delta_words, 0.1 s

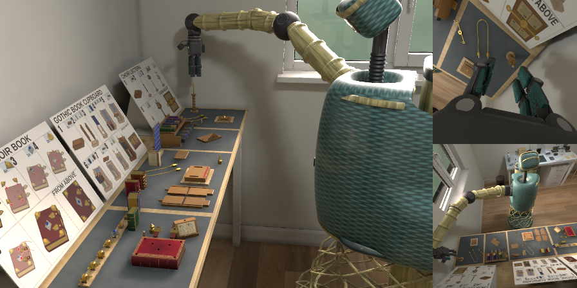R -109 451 2126, -1 100 -4, -21 3 98, 48. Base. Camera 658, 0 36 93, 100 1 0

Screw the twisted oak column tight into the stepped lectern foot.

R left 4 down 2 away 12 tipaway 1 ccw 3 B500500500
